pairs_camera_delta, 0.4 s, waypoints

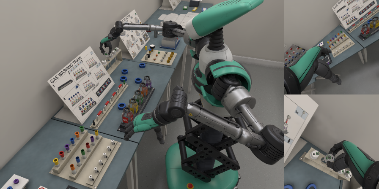R -249 -296 1593, 1 79 62, -94 -20 28, 23, tips 15 29 124, 23 67 125, 6 67 125, -9 41 58, -21 40 52. L 13 151 797, 3 79 62, 94 20 -29, 96, tips 15 12 123, 21 -106 124, 4 -106 125, -13 -107 122, -28 -104 102. Base. Camera 908, -2 -79 -62

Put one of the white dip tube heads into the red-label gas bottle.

R: position x=+6 y=-51 z=-72 rotation rx=+0.1 ry=+1.0 rz=+0.9 grip=-15 thumb thumb_x=+1 thumb_y=+13 thumb_z=-4 index index_x=-1 index_y=-6 index_z=-2 middle middle_x=+0 middle_y=-6 middle_z=-2 ring ring_x=-1 ring_y=+1 ring_z=-1 little little_x=+0 little_y=+0 little_z=-1 | L: position x=+0 y=+0 z=+0 | base forward=+0 left=+0 turn_left=+0.0
